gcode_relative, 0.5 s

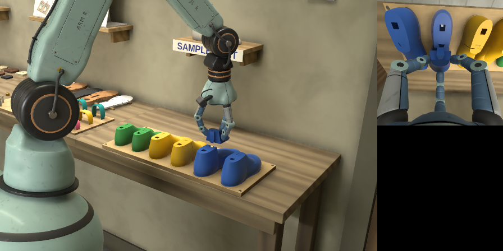R 385 -176 112, 8 0 -100, 46 89 4, 39, tips 0 -30 146, 26 15 146, -19 11 144. Base. Camera -596 -747 552, 77 53 -35, 57 -82 3

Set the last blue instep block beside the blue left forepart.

G91 G1 X1.2 Y-0.7 Z-3.8 A-0.4 B1.1 C-1.6 S23.9
